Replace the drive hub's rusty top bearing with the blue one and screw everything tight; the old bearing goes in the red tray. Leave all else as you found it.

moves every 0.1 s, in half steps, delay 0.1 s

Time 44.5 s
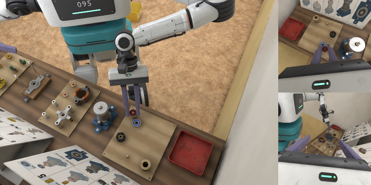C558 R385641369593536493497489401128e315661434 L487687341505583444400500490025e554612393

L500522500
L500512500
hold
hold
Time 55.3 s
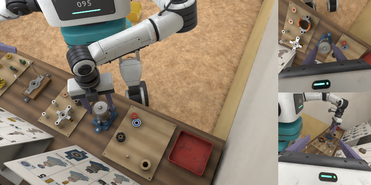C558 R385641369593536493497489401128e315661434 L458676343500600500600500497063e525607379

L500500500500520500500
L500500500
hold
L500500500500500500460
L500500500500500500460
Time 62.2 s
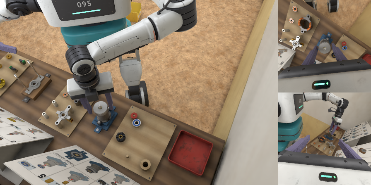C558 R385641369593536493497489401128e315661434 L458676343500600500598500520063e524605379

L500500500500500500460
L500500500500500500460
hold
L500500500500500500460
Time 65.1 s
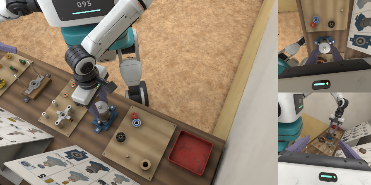C558 R385641369593536493497489401128e315661434 L458675343500600500480500402049e510579389

L500502500500480500500
hold
hold
L500502500500500500514
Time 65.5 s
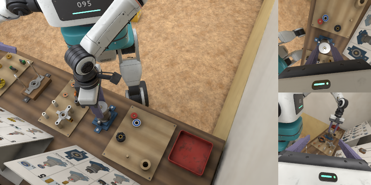C558 R385641369593536493497489401128e315661434 L458675343500600499497499400049e509579390

hold
hold
hold
L500500500
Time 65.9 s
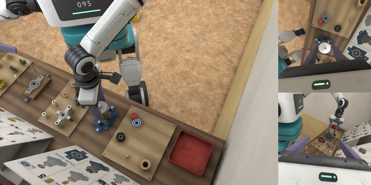C558 R385641369593536493497489401128e315661434 L458676343500600500498500400063e509579390

hold
L500500500500526500500
L500500500500568500500
L500500500500596500500
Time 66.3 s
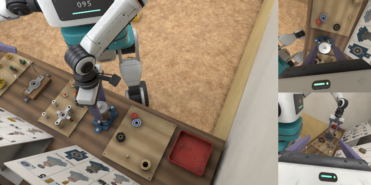C558 R385641369593536493497489401128e315661434 L458676343500600500473500404063e511580389

L500500500500606500500
L500500500500606500500
L500500500500606500500
L501500498500606500500e516522488
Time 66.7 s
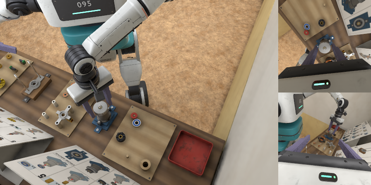C558 R385641369593536493497489401128e315661434 L458676343500600500412500453063e516587385

L501500498500606500500
L500500500500606500500
L500500500500606500500
L500500500500606500500
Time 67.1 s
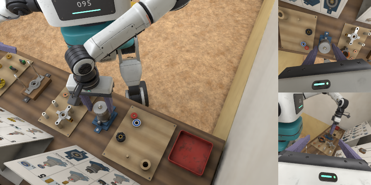C558 R385641369593536493497489401128e315661434 L458676343500600500405500532063e519592383

L500500500502606501500e510520494
L500500500502606501500
L500500500499606502500
L500502500499606502500
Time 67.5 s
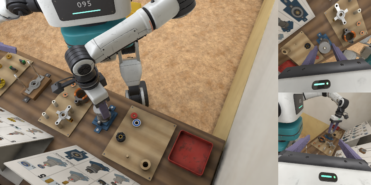C558 R385641369593536493497489401128e315661434 L458676343500600500458500591063e522597381

L500500500500606500500
L500500500500606500500e503514495
L500500500500606500500
L500500500500606500500
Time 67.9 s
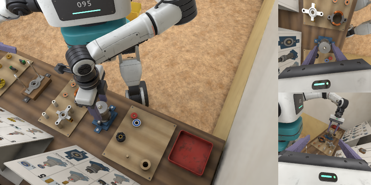C558 R385641369593536493497489401128e315661434 L458676343500600500538500593063e523601380

L500500500500606500500
L500500500500606500500
L500502500500606500500
L500500500500582500500e499506497
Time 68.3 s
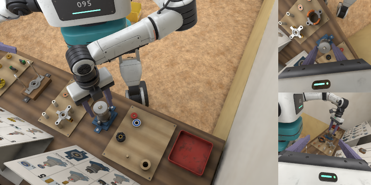C558 R385641369593536493497489401128e315661434 L458676343500600500593500536063e524605379

L500500500500540500500
hold
hold
hold
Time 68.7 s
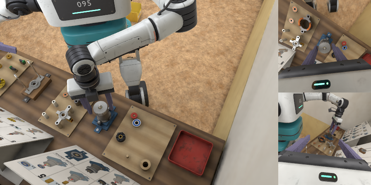C558 R385641369593536493497489401128e315661434 L458676343500600500598500519063e524605379

L500500500500498500460
L500500500500500500460
L500500500500500500460
hold
hold
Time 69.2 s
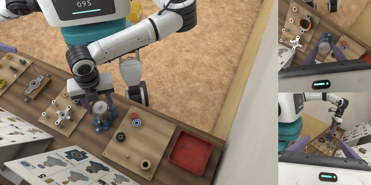C558 R385641369593536493497489401128e315661434 L458676343500600500598500520057e524605379

L500500500500500500460
L500500500500500500490
L500500500500500500490
L500500500500476500490
L500500500500432500500
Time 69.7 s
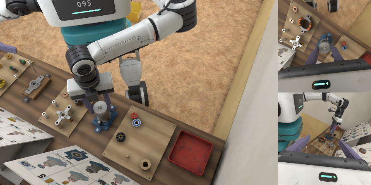C558 R385641369593536493497489401128e315661434 L458676343500600500598500522050e524605379

L500500500501402498500
L500500500501394498500
L500500500501394498500e494478506
L500500500501394498500
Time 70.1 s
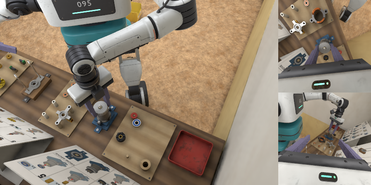C558 R385641369593536493497489401128e315661434 L458676343500600500558500581050e524602380

L500500500501394498500
L500500500501394498500
L500500500500394500500e492478507
L500500500500394500500
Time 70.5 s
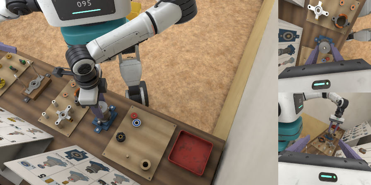C558 R385641369593536493497489401128e315661434 L459676343500600500481500598050e522597381

L500500500502394501500
L500500500502392501500
L500500500500392500500e486474508
L500500500500394500500
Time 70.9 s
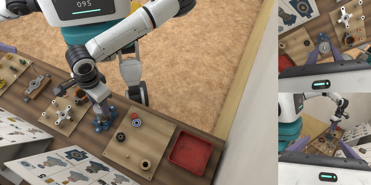C558 R385641369593536493497489401128e315661434 L458675343500600500415500553050e520592383

L500500500502394501500
L500500500502394501500
L500500500500394500500
L500500500500394500500e479472514
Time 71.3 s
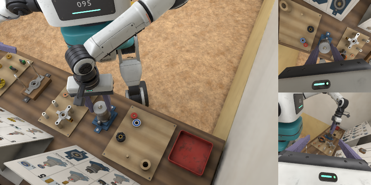C558 R385641369593536493497489401128e315661434 L458675343500600500403500475050e517588385

L500500500500394500500
L500500500500394500500
L500500500500394500500
L500500500501394498500
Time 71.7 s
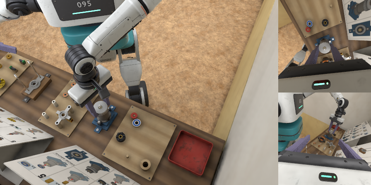C558 R385641369593536493497489401128e315661434 L458675343500600500451500413050e512582388

L500498500501418498500
L500494500500460500500
L500480500
L500466500
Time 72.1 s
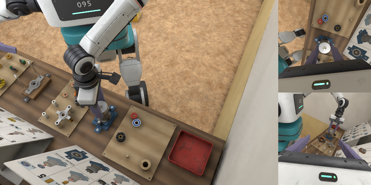C558 R385641369593536493497489401128e315661434 L458674343500600500498500400050e510579390

L500460500
L502464501
L500474500
hold
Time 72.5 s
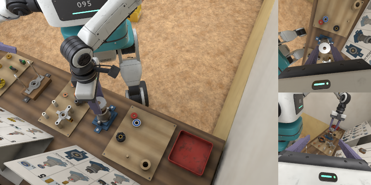C558 R385641369593536493497489401128e315661434 L459666343500600500498500400050e511576392

hold
hold
L521498482500516500500
L544496465500532500500
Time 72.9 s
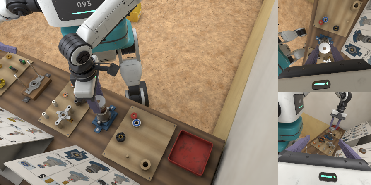C558 R385641369593536493497489401128e315661434 L459666342500600500496500400050e512577391

L563506452500544500500
L571518445500552500500
L573528442500554500500
L573534442498556499500
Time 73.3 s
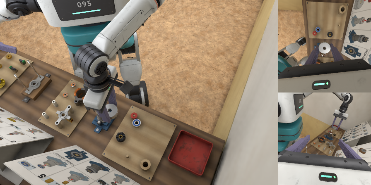C558 R385641369593536493497489401128e315661434 L473668331499600501461500408050e521586387

L571542445498556499500
L565550449498556499500e520546481
L554562456497554501500e515548481
L542570466497552501500
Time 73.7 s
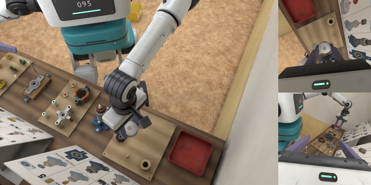C558 R385641369593536493497489401128e315661434 L488678320500600501427500432050e525597382

L527566480498538499500
L511552492498522499500
L501536498
L500526500500502500500
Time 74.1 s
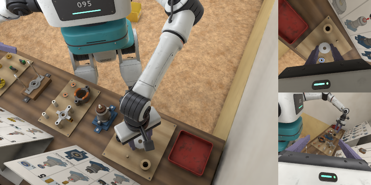C558 R385641369593536493497489401128e315661434 L493691316500600500412500452050e527604380

hold
hold
hold
L499502502500500500514
L499502502500500500513
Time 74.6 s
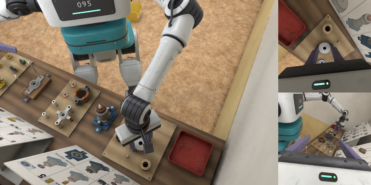C558 R385641369593536493497489401128e315661434 L493693316500600500412500452050e527605380

hold
hold
L498490499
L499470497
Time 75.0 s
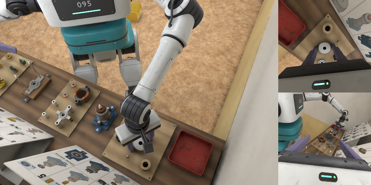C558 R385641369593536493497489401128e315661434 L492693316500600500412500452063e527605380

L491448504492510502500
L477430513481526506500
L461426524473540508500
L446434536468546508500
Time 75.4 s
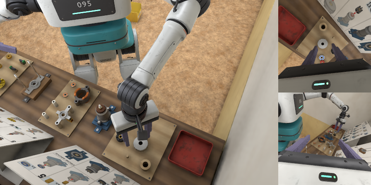C558 R385641369593536493497489401128e315661434 L488679319495599488405492469063e533595386

L436442545466546504500
L430450548465546501500e522448547
L428456552466544500500
L427462554465544497500
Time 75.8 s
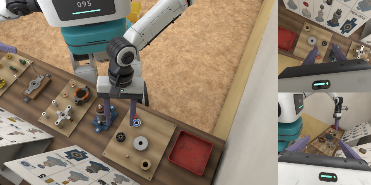C558 R385641369593536493497489401128e315661434 L473668329486592464401488507063e539583397

L427474554463542493500
L428492552461540492500
L446516541472530494500
L476540519488514498500
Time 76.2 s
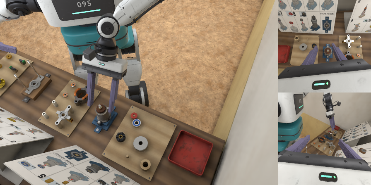C558 R385641369593536493497489401128e315661434 L458666340478581446407500537063e534575401

L495546504
L500534500
L500518500e495506493
Le496498498
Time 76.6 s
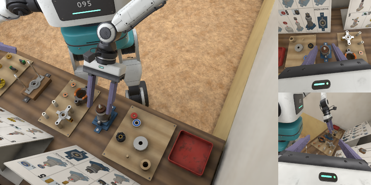C558 R385641369593536493497489401128e315661434 L457673341477580445408500538063e533579397

hold
hold
hold
L500500500500500500460
L500500500500500500460
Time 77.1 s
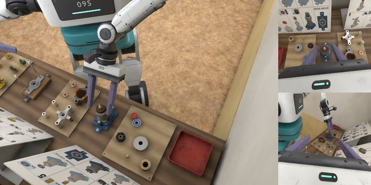C558 R385641369593536493497489401128e315661434 L457673341477580445408500538063e533578397

L500500500500500500460
L500500500500500500460
L500500500500500500467
hold
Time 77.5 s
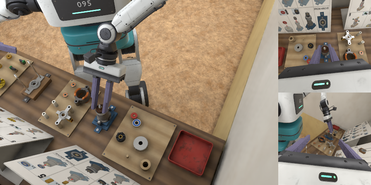C558 R385641369593536493497489401128e315661434 L457673341477580445408500538031e533578397

L500496500
L500488500
L500474500
L501462498
L500462500
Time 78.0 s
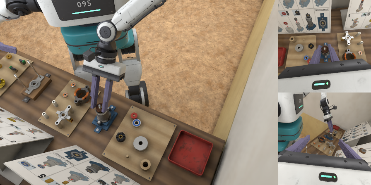C558 R385641369593536493497489401128e315661434 L457669341477580445408500538031e534576400

L500468500e501484519
L500478500e499488513
Le499494506
hold
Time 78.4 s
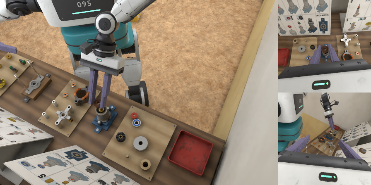C558 R385641369593536493497489401128e315661434 L457663341477581445408500538031e534574403

hold
hold
L527498488500496500500
L556498474503488499500
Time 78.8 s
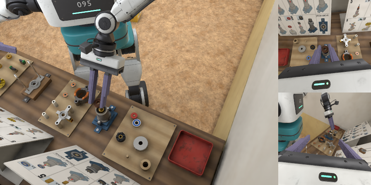C558 R385641369593536493497489401128e315661434 L460663340478581445407500537031e536574403

L578504465503484499500
L589510462503480499500
L596512459501478498500e555540508
L596514459501478498500e563558502
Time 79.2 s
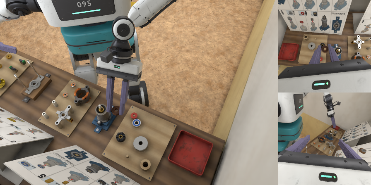C558 R385641369593536493497489401128e315661434 L479665331486582444403499524031e547580406

L596518459501480498500e554552505
L594520458501480498500e546550507
L594520458498478499500
L594522458498478499500e535544508
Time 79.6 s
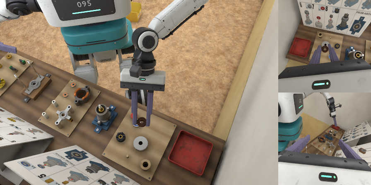C558 R385641369593536493497489401128e315661434 L500669322495582443400500508031e557592407

L593522460498480499500e531544506
L593526460498478499500
L593530460498478499500
L590534461496480498500e518542501
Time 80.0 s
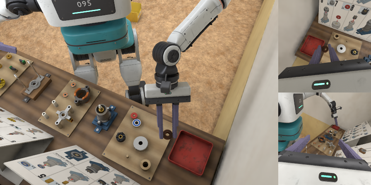C558 R385641369593536493497489401128e315661434 L520675313505582443400500491031e563600408

L581546465496480500500e515546497
L571554471496480500500
L542554482498488499500
L512550495498496499500
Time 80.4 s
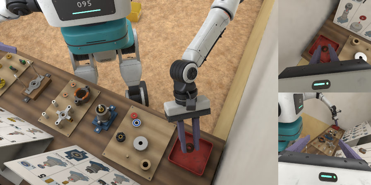C558 R385641369593536493497489401128e315661434 L535686307512581442402500479031e565608406

L500538500
L497526501
hold
hold
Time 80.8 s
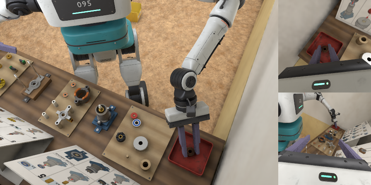C558 R385641369593536493497489401128e315661434 L535692307513580442402500479031e565611405

hold
L500502500502500501517
hold
L500502500500500500500
hold
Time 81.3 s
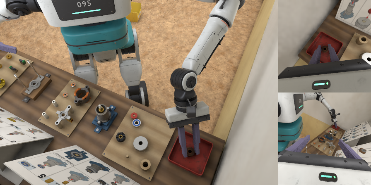C558 R385641369593536493497489401128e315661434 L535692307512580442402500479032e565611405

hold
hold
L500490500
L500472500
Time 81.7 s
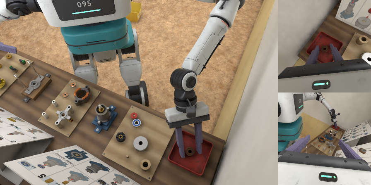C558 R385641369593536493497489401128e315661434 L535692307512581442402500479048e565611405

L490454506500502500500
L471442516502508501500e501468514
L450450529503512499500
L429472541503516499500
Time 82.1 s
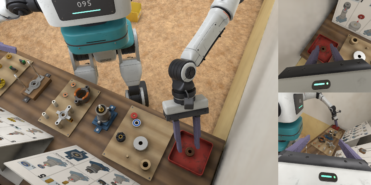C558 R385641369593536493497489401128e315661434 L529681310509581442401500484048e565606408

L417492548503518499500
L414504549502518501500
L411510549502518501500e486488488
L413512550504518502500
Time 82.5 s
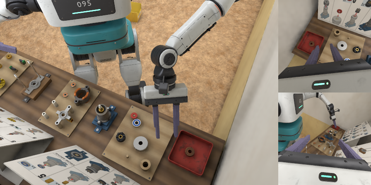C558 R385641369593536493497489401128e315661434 L510681321502582442400500497048e563603407

L414514549502518501500
L418516546502516501500
L429514541502514501500
L449512531502512501500e481498480
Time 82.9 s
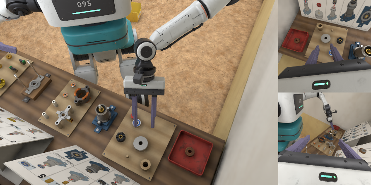C558 R385641369593536493497489401128e315661434 L492684331495582443400500509048e559603402

L470508518e488494489
L488502505500502500500
hold
L500500500
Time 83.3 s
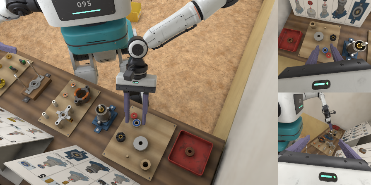C558 R385641369593536493497489401128e315661434 L488685334493582444401500512048e557602400

hold
L500510500
L502524501
L502530501
L502528501
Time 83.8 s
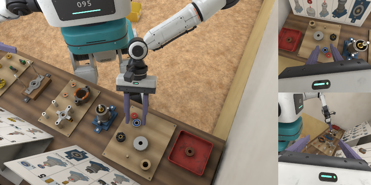C558 R385641369593536493497489401128e315661434 L489688334493582444401500512048e557605399

L500518500
hold
hold
hold
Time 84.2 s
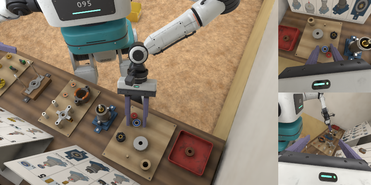C558 R385641369593536493497489401128e315661434 L489691334493582444401500512048e557607398

L500500500500502500460
L500500500500500500460
L500500500500500500460
hold
L500500500500500500464
